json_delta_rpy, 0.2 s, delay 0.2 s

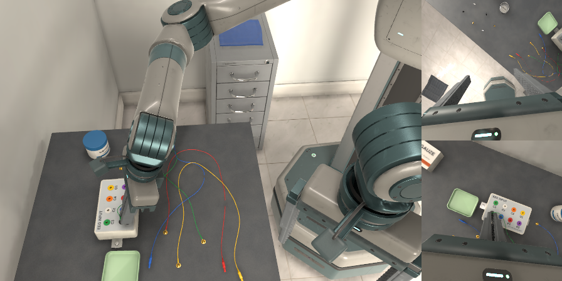R 790 -356 53, 28 -20 -94, -59 -81 0, 4. L 720 34 267, 0 0 -100, 0 -100 0, 128. Camera 976 16 784, -50 -38 -78, -60 80 0

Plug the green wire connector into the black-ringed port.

{"right": {"rotation": {"roll": 0.1, "pitch": -0.1, "yaw": 0.1}, "grip": 0.15}, "left": {"position": {"x": -0.3, "y": -0.1, "z": 0.2}}}
